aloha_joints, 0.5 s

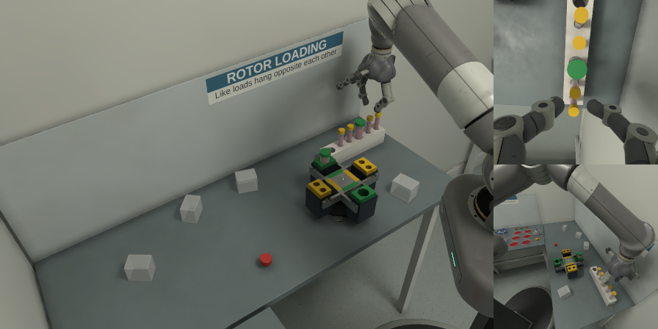R joints 47 61 -44 77 27 69 -71, 260 -637 177, 2 -2 -100, 67 -74 3, 30, tips 0 -28 176, 30 124 157, 0 25 178, -30 125 156. Torso joints 857. Base. Camera 412 621 980, 17 -74 -65, -98 -17 -6
[0.826, 1.058, -0.760, 1.342, 0.468, 1.207, -1.233, 0.20, 0.000, -0.028, 0.176, 0.030, 0.124, 0.157, 0.000, 0.025, 0.178, -0.030, 0.125, 0.156, 0.857, 0.000, 0.000, 0.000]

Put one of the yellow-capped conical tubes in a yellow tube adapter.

[0.833, 1.066, -0.756, 1.337, 0.480, 1.191, -1.233, 0.20, 0.000, -0.028, 0.176, 0.030, 0.124, 0.158, 0.000, 0.025, 0.178, -0.030, 0.125, 0.156, 0.857, 0.000, 0.000, 0.000]
